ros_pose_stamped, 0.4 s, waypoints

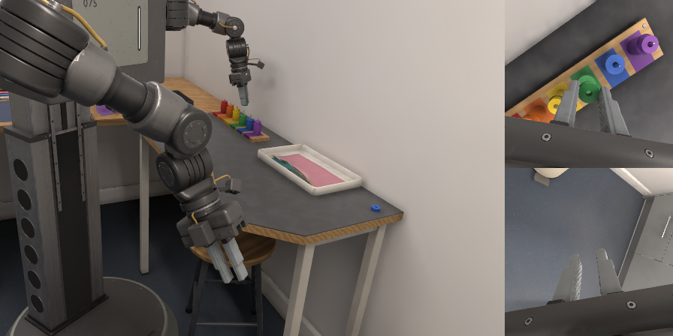R 608 -178 90, 52 6 -85, 84 10 53, 21. L 52 742 116, 25 6 -97, 25 -97 0, 25. Base. Camera 918 -718 563, -44 81 -40, 85 52 10
right_pose: {position: {x: 0.6082, y: -0.1777, z: 0.0903}, orientation: {x: 0.641, y: 0.717, z: 0.203, w: 0.184}}
right_gripper: {position: 0.0208}
left_pose: {position: {x: 0.0517, y: 0.7423, z: 0.1157}, orientation: {x: -0.983, y: -0.126, z: -0.129, w: 0.015}}
left_gripper: {position: 0.0249}
base: {forward: 0.0000, left: 0.0000, turn_left: 0.000}

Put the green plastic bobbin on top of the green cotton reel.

right_pose: {position: {x: 0.6084, y: -0.1777, z: 0.0904}, orientation: {x: 0.641, y: 0.717, z: 0.203, w: 0.184}}
left_pose: {position: {x: 0.0493, y: 0.7431, z: 0.1138}, orientation: {x: -0.984, y: -0.126, z: -0.129, w: 0.015}}
left_gripper: {position: 0.0152}
